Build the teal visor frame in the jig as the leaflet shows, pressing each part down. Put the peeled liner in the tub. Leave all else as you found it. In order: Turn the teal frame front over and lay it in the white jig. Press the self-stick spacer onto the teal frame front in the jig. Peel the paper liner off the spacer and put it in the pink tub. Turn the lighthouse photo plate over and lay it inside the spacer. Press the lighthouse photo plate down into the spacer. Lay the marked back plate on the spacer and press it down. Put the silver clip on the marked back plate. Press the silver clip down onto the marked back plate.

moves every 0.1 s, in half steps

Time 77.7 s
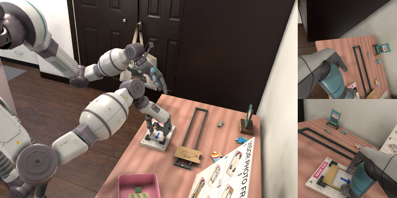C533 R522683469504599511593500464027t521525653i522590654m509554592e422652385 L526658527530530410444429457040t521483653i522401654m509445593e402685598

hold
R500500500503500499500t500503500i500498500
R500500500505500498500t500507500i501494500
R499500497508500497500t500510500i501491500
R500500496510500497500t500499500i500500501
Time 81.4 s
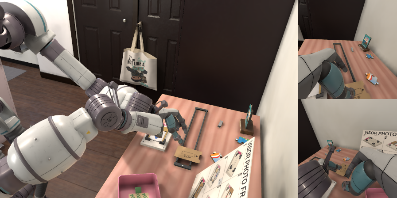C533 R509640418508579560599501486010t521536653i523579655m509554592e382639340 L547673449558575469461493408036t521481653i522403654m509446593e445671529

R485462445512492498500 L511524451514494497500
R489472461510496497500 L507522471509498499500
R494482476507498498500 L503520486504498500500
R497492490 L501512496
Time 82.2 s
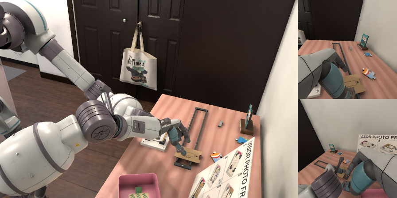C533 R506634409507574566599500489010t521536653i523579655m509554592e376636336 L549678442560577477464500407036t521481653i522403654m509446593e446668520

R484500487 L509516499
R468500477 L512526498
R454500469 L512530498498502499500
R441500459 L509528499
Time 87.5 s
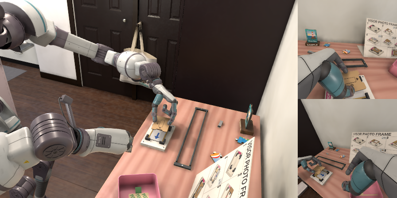C533 R484634394507575566599500489010t521536653i523579655m509554592e349627325 L526673478481577439405500530029t522476653i522408655m509445579e438650607

L495512513500514500500
L497508507500510500500
L499506504
hold
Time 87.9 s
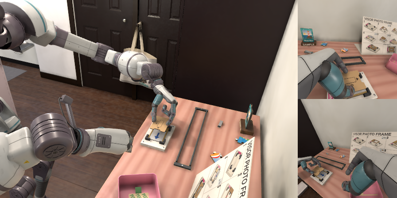C533 R484634394507575566599500489010t521536653i523579655m509554592e349627325 L525674480477577440407500536029t522476653i522408655m509445579e438649608

hold
hold
L498508495
L496516488503500499500
L493528480
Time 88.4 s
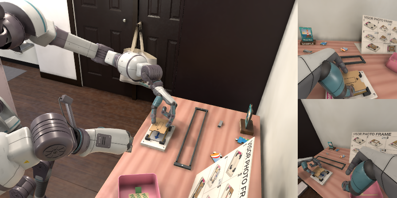C533 R484634394507575566599500489010t521536653i523579655m509554592e349627325 L525677478477577441407500536029t522476653i522408655m509445579e438650607

L494534478505498498500
L493536480e503510488
L495528485503500499500
L498518495
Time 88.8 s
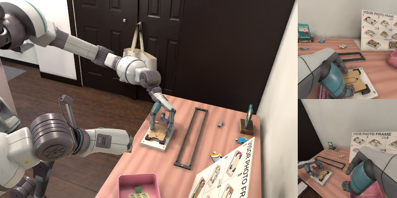C533 R484634394507575566599500489010t521536653i523579655m509554592e349627325 L524683475478579442407500536029t522476653i522408655m509445579e438652604

L498510499
L500506500
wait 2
L499504502
L501504503
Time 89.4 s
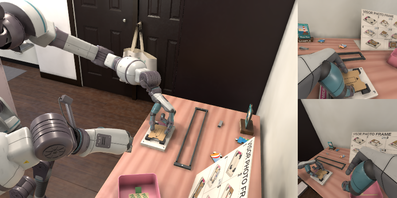C533 R484634394507575566599500489010t521536653i523579655m509554592e349627325 L524683475478579442407500536029t522476653i522408655m509445579e438652604

hold
L501506503
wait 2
L499502502
L499498502
hold
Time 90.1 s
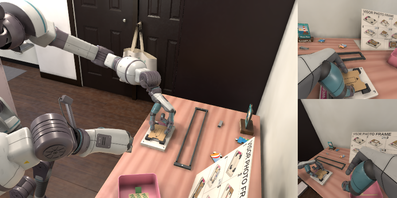C533 R484634394507575566599500489010t521536653i523579655m509554592e349627325 L524683475478579442407500536029t522476653i522408655m509445579e438652604

hold
L500500500
L500504500
hold
L500504500
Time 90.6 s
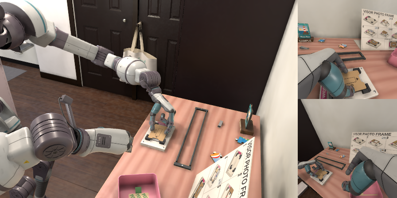C533 R484634394507575566599500489010t521536653i523579655m509554592e349627325 L524684475478579442407500536029t522476653i522408655m509445579e438653604

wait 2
L500506500
L500510500
L500514500
L500520500
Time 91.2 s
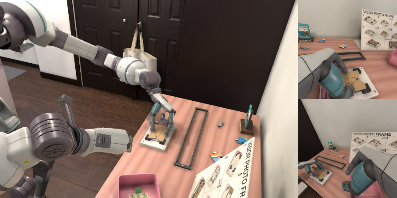C533 R484633394507575566599500489010t521536653i523579655m509554592e349627325 L524684475479579442407501535029t522476653i522408655m509445579e438653604

L500522500
L500524500
hold
L499524497
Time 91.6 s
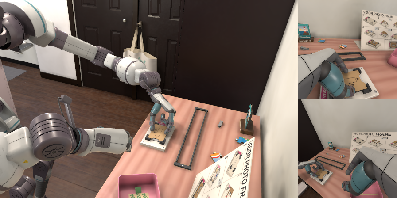C533 R484634394507575566599500489010t521536653i523579655m509554592e349627325 L524684475479578441407502536029t523476653i523409655m509445579e438653604

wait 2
L499520497t499493499i500506499
L499516497t498498499i499501499m500500505
L499504497t499503500i499496500m500501511
L499490497t498505500i498494500m500499510
L501464498t498506500i498494500m500499508
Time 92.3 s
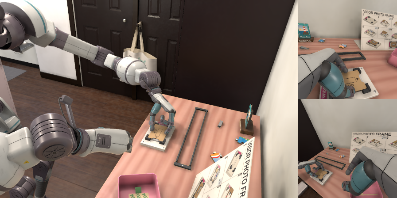C533 R484634394507575566599500489010t521536653i523579655m509554592e349627325 L524684475478579442407500536032t522478653i522406654m509446589e438653604

L502440501t499504500i499496500m500500504
L499434502t500501500i500499500
L500446500
L501468498
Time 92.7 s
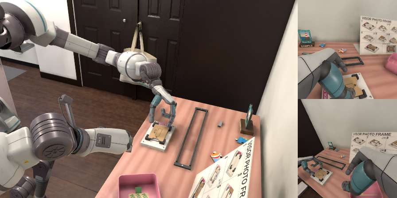C533 R484633394507575566599500490010t521536653i523579655m509554592e349627325 L524672475478579442406500535038t521482653i521402654m509446593e440649605

hold
L500502500500500500500
hold
hold
Lt500503501i500496501
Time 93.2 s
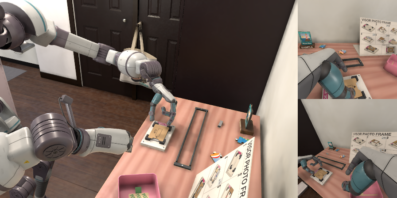C533 R484634394507575566599500489010t521536653i523579655m509554592e349627325 L524670475478579442406500535037t522482653i521402654m509446593e441649605

Lt500513502i500486502
Lt500523500i500477500
Lt500525498i501478498
Lt500519497i501483497
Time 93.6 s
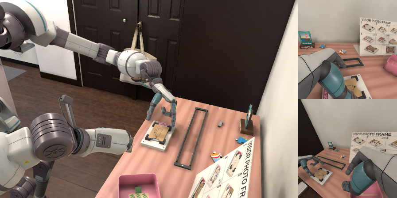C533 R484634394507575566599500489010t521536653i523579655m509554592e349627325 L524670475478579442406500535071t521503654i521379655m509446593e441649605

hold
hold
hold
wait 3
L506502502503500499500t500494501i500502500
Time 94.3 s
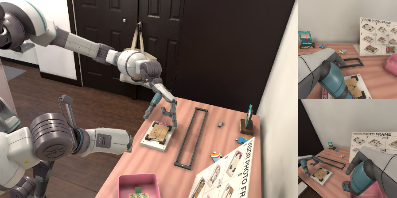C533 R484634394507575566599500489010t521536653i523579655m509554592e349627325 L524670475478579442406500535084t521514652i522372653m509446593e441649605

L516502504505500498500t500491501i500505501
L527500508510500495500t500489501i500507501
L537500510514502493500t500490500i500506499e521478489
L548502515519502490500t499490500i499505498
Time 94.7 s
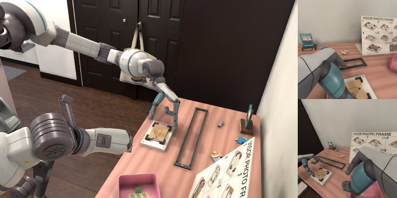C533 R484634394507575566599500489010t521536653i523579655m509554592e349627325 L529671477481583448407501536066t522501653i522384657m509446593e444646603

L557504518524502488500t500489500
L563506520527502487500t500490499i499505499
L567504520527502487500t501490495i500508500
L567504520527502487500t501489488i500510496
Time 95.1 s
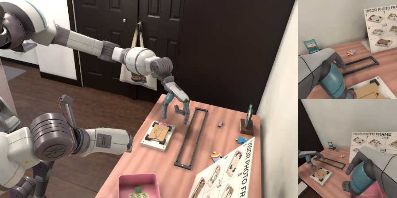C533 R484634394507575566599500489010t521536653i523579655m509554592e349627325 L542672482487592463407502538049t522488652i521391654m509446593e450641598

L567504520527500487500t502489483i501510490
L567504520527500485500t502493486i502509485
L567504520526502484500t501494492i503509486
L567506520527502485500t500493497i502509491e530472469
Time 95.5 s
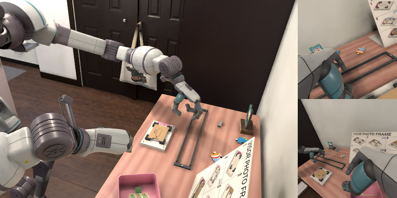C533 R484634394507575566599500489010t521536653i523579655m509554592e349627325 L557673487496598481408503539030t524476634i524406639m509446593e457637591

L567506520527502485500t500491499i502509496
L567506520527502485500i501509499
L565506519527502487500t500495500i500505500
L565506519527502485500t500499500i500504500
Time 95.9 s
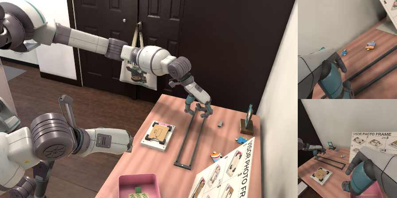C533 R484634394507575566599500489010t521536653i523579655m509554592e349627325 L571675492504600500409504542016t524467634i526417635m509446593e463631583

L565506519526502484500i500502500
L567508520526502484500t500499500
L567508520527502485500t500501499i500502499
L565510519527502485500t501498499i501504499m500500498e522478450
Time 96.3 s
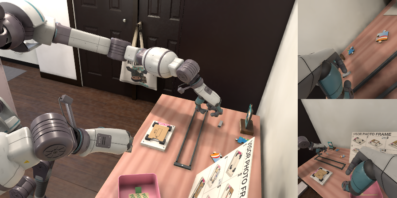C533 R484634394507575566599500489010t521536653i523579655m509554592e349627325 L585676497514597519410504544014t524466633i526419635m509446593e468628573

L565510519526502484500t500501500i500500501m500500501e522478450
L564510519525502486500t500498500i500501500m499500500
L562516518525502486500t500499500i500498500m500500501
L554522515522502487500t500499500
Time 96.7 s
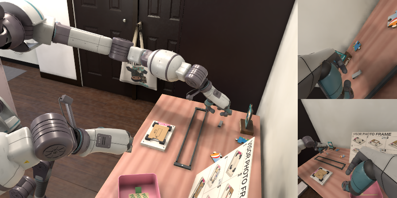C533 R484634394507575566599500489010t521536653i523579655m509554592e349627325 L599678503523591536411504546012t524465633i526420635m508446593e471624562

L542530512517502490500
L529534507512502492500
L519534505507500494500
L508530501503500497500
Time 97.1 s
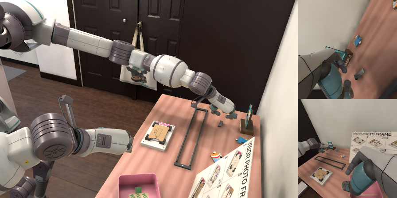C533 R484634394507575566599500489010t521536653i523579655m509554592e349627325 L606684505527585544412504547012t524465633i526419635m509446593e473624553

L502524501
L498514499
hold
L500500500
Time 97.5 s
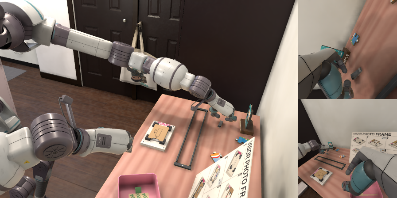C533 R484634394507575566599500489010t521536653i523579655m509554592e349627325 L607687505528585545412504547012t524465633i526419635m509446593e472626552

hold
L501502498
L499508497
L498514495501500498500
L496522494
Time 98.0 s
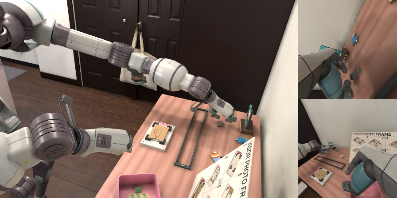C533 R484634394507575566599500489010t521536653i523579655m509554592e349627325 L606689505528585545412505547012t524465633i526419635m509446593e472627552

L498524495
L499524497
L500520500
L498516499
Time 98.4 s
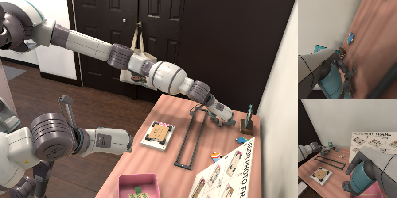C533 R484634394507575566599500489010t521536653i523579655m509554592e349627325 L606693504528585545412505547012t524465633i526419635m509446593e471628550

L498512499
L500512500
Lt501501501i500500501
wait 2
L500506500t501498501i500503501
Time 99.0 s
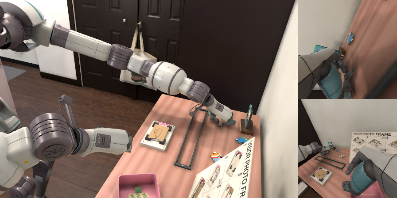C533 R484634394507575566599500489010t521536653i523579655m509554592e349627325 L606693504529585545412505547012t523464632i526419635m509446593e471629550

L500502500t501496501i501504501
Li501505500
Li500505500
Li500505500
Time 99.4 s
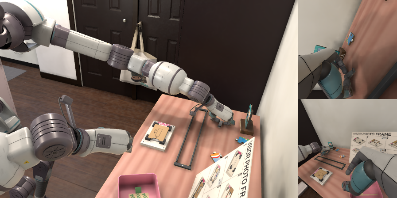C533 R484634394507575566599500489010t521536653i523579655m509554592e349627325 L606693504529585545412505547006t524461633i526423635m509446593e471629550

Lt500498500i501505500
Lt500497500i501505500
Lt500497500i501505500
Lt500501500i500501500
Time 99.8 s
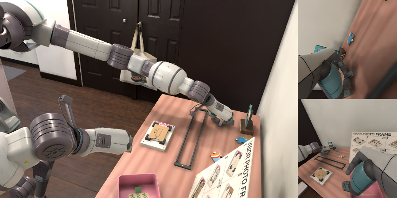C533 R484634394507575566599500489010t521536653i523579655m509554592e349627325 L606693504529585545412505547002t524459634i527427636m509446593e471629550

Lt500499499i500502499m500500498
Lt500498498m500501496
L499500502t500497499i500503499
L500494500m500500496
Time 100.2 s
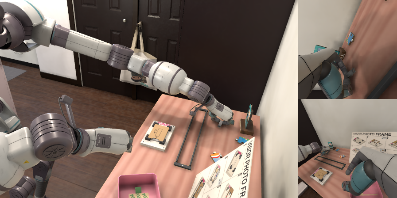C533 R484634394507575566599500489010t521536653i523579655m509554592e349627325 L606693504529585545412505547001t524459633i527428635m509446589e471629550

L500478500m500500496
L498460499i500501499e507478516
L488450497m500499498
L477448493500498500500t501498499m500499499
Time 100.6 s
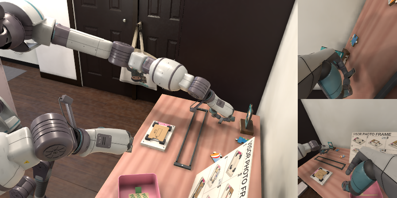C533 R484633394507575566599500489010t521536653i523579655m509554592e349627325 L605686504529585545412505547001t524458633i527428635m509446585e472625554

L458452488
L442460484500496500500
L423478476499494502500
L410490471499494502500e489512545
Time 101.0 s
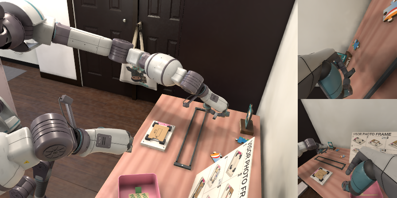C533 R484634394507574566599500490010t521536653i523579655m509554592e349627325 L594678500528585545411506544001t524458633i527428635m509445585e470626564

L398500469501494503500i500502500e486514542
L394506469502494501500e486518535
L393506466502492501500t500498499i500503499m500500499e485520526
L392510468501492503500e488522519
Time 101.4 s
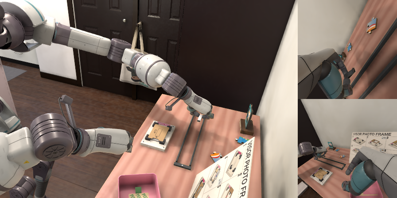C533 R484634394507574566599500490010t521536653i523579655m509554592e349627325 L572678494527584547409506541001t524458633i527428635m509445585e467629572

L392508464499492502500m500500499e489520513
L393508466501492503500e488520508
L393506466501494503500e491520501
L395508467501494503500e493522497
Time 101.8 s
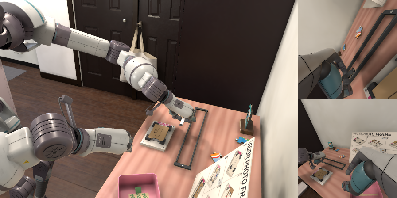C533 R484634394507575566599500490010t521536653i523579655m509554592e349627325 L550679486524585548407506537001t524458633i527428635m509445584e465634575

L398510469501492503500e492524493
L407512470e493524486
L422512474501494503500e495520485
L439514480e494518487
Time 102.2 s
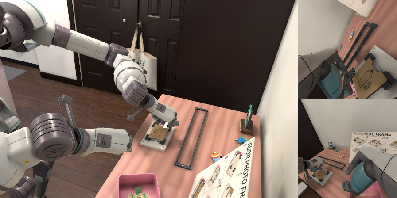C533 R484634394507575566599500490010t521536653i523579655m509554592e349627325 L531681480522585548406506533001t524458633i527428635m509445584e463638574

L459512488502496501500e495514490
L475510492t500498500e498508493
hold
Lm500500501
